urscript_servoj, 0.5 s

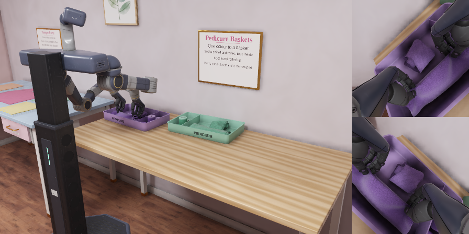R joints -2 74 -93 52 66 -64 59, 564 70 56, -32 8 -94, 95 6 -32, 2, tips 17 39 124, 20 57 125, 4 55 125, -12 50 122, -27 52 110. L joints 8 43 -1 63 12 -90 -21, 583 229 58, -33 1 -94, -91 28 32, 2, tips 16 -39 124, 22 -56 126, 4 -54 125, -13 -50 122, -28 -50 109. Torso joints 605. Base. Camera -1025 -1314 751, 79 52 -32, 54 -84 -2
servoj([-0.0289, 1.2949, -1.6148, 0.9126, 1.1455, -1.1118, 1.0255]) # right
rq_move(250) # right
set_thumb([0.017, 0.039, 0.124]) # right
set_index([0.020, 0.057, 0.125]) # right
set_middle([0.004, 0.055, 0.125]) # right
set_ring([-0.012, 0.050, 0.122]) # right
set_little([-0.027, 0.052, 0.110]) # right
servoj([0.1416, 0.7464, -0.0139, 1.0918, 0.2098, -1.5699, -0.3592]) # left
rq_move(251) # left
set_thumb([0.016, -0.039, 0.124]) # left
set_index([0.022, -0.056, 0.126]) # left
set_middle([0.004, -0.054, 0.125]) # left
set_ring([-0.013, -0.050, 0.122]) # left
set_little([-0.028, -0.050, 0.109]) # left
set_torso([0.605])
set_base([0.000, 0.000, 0.0000])

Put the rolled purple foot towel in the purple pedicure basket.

servoj([-0.0816, 1.2738, -1.5730, 0.7606, 1.2077, -1.1032, 0.9090]) # right
rq_move(255) # right
set_thumb([0.017, 0.061, 0.115]) # right
set_index([0.020, 0.045, 0.121]) # right
set_middle([0.005, 0.048, 0.122]) # right
set_little([-0.027, 0.051, 0.110]) # right
servoj([0.1332, 0.8156, -0.0193, 0.9358, 0.2012, -1.5305, -0.3581]) # left
rq_move(255) # left
set_thumb([0.018, -0.061, 0.114]) # left
set_index([0.020, -0.042, 0.120]) # left
set_middle([0.005, -0.049, 0.122]) # left
set_base([0.000, 0.000, -0.0001])
